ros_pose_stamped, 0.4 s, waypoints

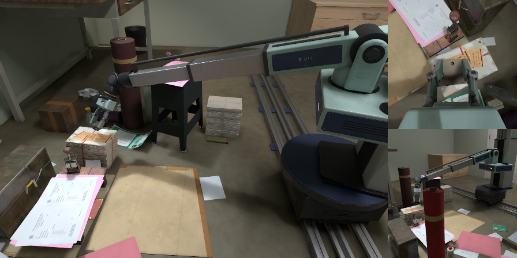R 1085 154 267, 21 61 -76, 97 -21 11, 40. Base. Camera 282 970 958, 28 -78 -56, -94 -35 2
pose: {position: {x: 1.0848, y: 0.1540, z: 0.2667}, orientation: {x: -0.718, y: -0.605, z: -0.297, w: 0.176}}
gripper: {position: 0.0404}
base: {forward: 0.0000, left: 0.0000, turn_left: 0.000}

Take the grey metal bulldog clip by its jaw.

pose: {position: {x: 1.0494, y: 0.0927, z: 0.3959}, orientation: {x: -0.779, y: -0.527, z: -0.320, w: 0.118}}
gripper: {position: 0.0308}
